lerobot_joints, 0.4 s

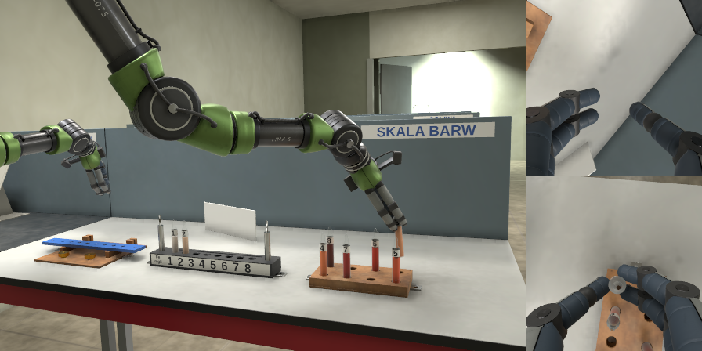R joints 18 24 64 26 -43 101, 708 -433 135, 32 -42 -85, -80 -60 0, 7, tips 0 -12 145, 12 12 147, -12 12 147. L joints 24 -16 111 -39 -34 -124, 465 442 167, 44 25 -87, 47 76 45, 30, tips 0 24 145, 12 -23 147, -12 -23 147. Torso joints 767. Base. Camera -157 -962 363, 67 73 -12, 73 -68 -4
{"right_j1.pos": 17.9, "right_j2.pos": 23.6, "right_j3.pos": 63.6, "right_j4.pos": 25.7, "right_j5.pos": -43.2, "right_j6.pos": 101.4, "right_grip.pos": 6, "right_thumb_x.pos": 0.0, "right_thumb_y.pos": -12.0, "right_thumb_z.pos": 145.0, "right_index_x.pos": 11.5, "right_index_y.pos": 12.0, "right_index_z.pos": 146.6, "right_middle_x.pos": -11.5, "right_middle_y.pos": 12.2, "right_middle_z.pos": 146.7, "left_j1.pos": 24.1, "left_j2.pos": -16.2, "left_j3.pos": 110.8, "left_j4.pos": -39.0, "left_j5.pos": -34.4, "left_j6.pos": -124.2, "left_grip.pos": 24, "left_thumb_x.pos": 0.0, "left_thumb_y.pos": 24.1, "left_thumb_z.pos": 145.5, "left_index_x.pos": 11.5, "left_index_y.pos": -22.8, "left_index_z.pos": 146.6, "left_middle_x.pos": -11.5, "left_middle_y.pos": -23.1, "left_middle_z.pos": 146.6, "t1.pos": 767.1, "forward.pos": 0.0, "left.pos": 0.0, "turn_left.pos": 0.0}

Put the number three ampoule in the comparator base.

{"right_j1.pos": 12.8, "right_j2.pos": 16.1, "right_j3.pos": 89.0, "right_j4.pos": 16.4, "right_j5.pos": -58.8, "right_j6.pos": 115.4, "right_grip.pos": 0, "right_thumb_x.pos": 0.0, "right_thumb_y.pos": -2.4, "right_thumb_z.pos": 141.4, "right_index_x.pos": 11.5, "right_index_y.pos": 4.6, "right_index_z.pos": 143.6, "right_middle_x.pos": -11.5, "right_middle_y.pos": 2.8, "right_middle_z.pos": 143.4, "left_j1.pos": 24.1, "left_j2.pos": -16.1, "left_j3.pos": 110.8, "left_j4.pos": -38.9, "left_j5.pos": -34.4, "left_j6.pos": -124.3, "left_grip.pos": 24, "left_thumb_x.pos": 0.0, "left_thumb_y.pos": 24.4, "left_thumb_z.pos": 145.5, "left_index_x.pos": 11.5, "left_index_y.pos": -23.1, "left_index_z.pos": 146.7, "left_middle_x.pos": -11.5, "left_middle_y.pos": -23.5, "left_middle_z.pos": 146.7, "t1.pos": 767.1, "forward.pos": 0.0, "left.pos": 0.1, "turn_left.pos": 0.0}
